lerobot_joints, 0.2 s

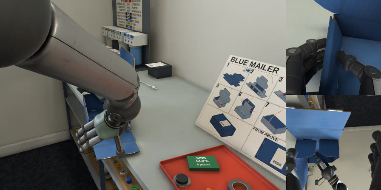R joints 92 67 -125 113 -29 21 -46, 433 -188 877, 0 69 -72, -100 -1 -1, 126, tips 0 -76 145, 23 74 147, 0 74 147, -23 74 146. L joints 81 39 -112 115 -47 -51 -124, 547 139 841, 59 -5 -81, -10 -99 -1, 16, tips 0 15 143, 23 -17 146, 0 -18 146, -23 -19 146. Torso joints 755. Base. Camera 254 -783 1265, 43 82 -39, 89 -46 0
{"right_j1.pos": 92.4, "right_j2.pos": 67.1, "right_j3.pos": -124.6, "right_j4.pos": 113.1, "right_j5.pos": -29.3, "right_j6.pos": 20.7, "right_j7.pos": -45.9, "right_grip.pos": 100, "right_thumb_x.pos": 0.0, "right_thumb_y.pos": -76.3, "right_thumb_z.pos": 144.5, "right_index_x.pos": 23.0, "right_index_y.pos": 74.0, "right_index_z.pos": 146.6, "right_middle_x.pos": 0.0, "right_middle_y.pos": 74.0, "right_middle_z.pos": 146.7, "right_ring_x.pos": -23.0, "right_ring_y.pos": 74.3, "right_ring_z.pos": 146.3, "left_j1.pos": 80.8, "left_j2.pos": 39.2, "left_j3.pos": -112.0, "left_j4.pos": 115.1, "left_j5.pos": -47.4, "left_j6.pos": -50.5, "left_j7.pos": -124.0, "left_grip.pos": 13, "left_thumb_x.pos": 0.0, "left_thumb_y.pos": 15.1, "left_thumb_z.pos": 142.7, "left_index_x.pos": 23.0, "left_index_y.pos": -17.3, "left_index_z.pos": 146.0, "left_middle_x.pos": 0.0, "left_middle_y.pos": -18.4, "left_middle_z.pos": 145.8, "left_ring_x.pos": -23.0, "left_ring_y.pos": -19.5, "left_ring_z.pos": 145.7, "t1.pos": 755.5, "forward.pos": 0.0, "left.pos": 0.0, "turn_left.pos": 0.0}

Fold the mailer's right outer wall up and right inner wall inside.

{"right_j1.pos": 92.9, "right_j2.pos": 70.1, "right_j3.pos": -125.7, "right_j4.pos": 116.7, "right_j5.pos": -29.4, "right_j6.pos": 15.7, "right_j7.pos": -51.9, "right_grip.pos": 98, "right_thumb_x.pos": 0.0, "right_thumb_y.pos": -70.3, "right_thumb_z.pos": 144.5, "right_index_x.pos": 23.0, "right_index_y.pos": 68.5, "right_index_z.pos": 146.6, "right_middle_x.pos": 0.0, "right_middle_y.pos": 68.5, "right_middle_z.pos": 146.7, "right_ring_x.pos": -23.0, "right_ring_y.pos": 67.2, "right_ring_z.pos": 146.3, "left_j1.pos": 80.8, "left_j2.pos": 39.3, "left_j3.pos": -112.0, "left_j4.pos": 115.3, "left_j5.pos": -47.5, "left_j6.pos": -50.6, "left_j7.pos": -124.0, "left_grip.pos": 1, "left_thumb_x.pos": 0.0, "left_thumb_y.pos": -7.7, "left_thumb_z.pos": 130.8, "left_index_x.pos": 23.0, "left_index_y.pos": -3.3, "left_index_z.pos": 141.1, "left_middle_x.pos": 0.0, "left_middle_y.pos": -5.3, "left_middle_z.pos": 141.5, "left_ring_x.pos": -23.0, "left_ring_y.pos": -5.0, "left_ring_z.pos": 140.8, "t1.pos": 755.5, "forward.pos": 0.0, "left.pos": 0.0, "turn_left.pos": 0.0}
